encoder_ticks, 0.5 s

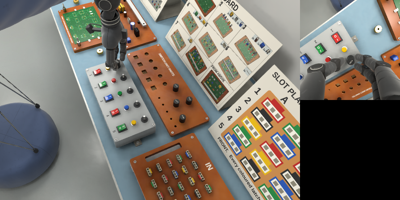R joints -36 125 32 120 -67 19 96, 627 -440 80, 0 1 -100, 68 74 1, 26, tips 0 -25 177, 15 23 178, -15 23 178. Torso joints 565. Base. Camera 393 -1055 779, 30 48 -83, 85 -52 1
1642,3470,2409,3413,1282,2268,3145,26,0,-25,177,15,23,178,-15,23,178,565,0,0,2048

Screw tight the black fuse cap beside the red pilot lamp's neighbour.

1666,3495,2365,3412,1319,2278,2520,25,0,-24,176,15,23,178,-15,23,178,565,0,0,2048
